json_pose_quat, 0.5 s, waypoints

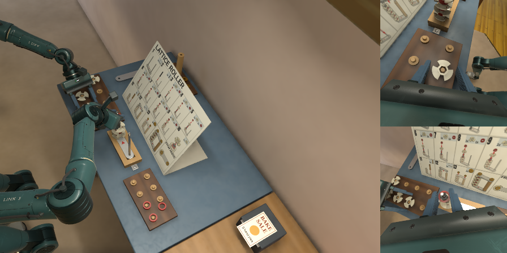R 569 -33 153, 61 35 -71, 49 -87 0, 27. L 511 141 37, 10 -70 -71, -99 -14 0, 62. Base. Camera 310 -730 1131, 39 45 -81, 85 -50 13
{"right": {"position": [0.569, -0.033, 0.153], "rotation": [0.099, -0.893, -0.236, -0.369], "gripper": 0.027}, "left": {"position": [0.511, 0.141, 0.037], "rotation": [0.251, 0.696, -0.608, 0.288], "gripper": 0.062}, "base": [0.000, 0.000, 0.000]}

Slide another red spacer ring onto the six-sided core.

{"right": {"position": [0.569, -0.033, 0.097], "rotation": [0.099, -0.893, -0.236, -0.370], "gripper": 0.000}, "left": {"position": [0.511, 0.141, 0.031], "rotation": [0.250, 0.697, -0.607, 0.289]}}
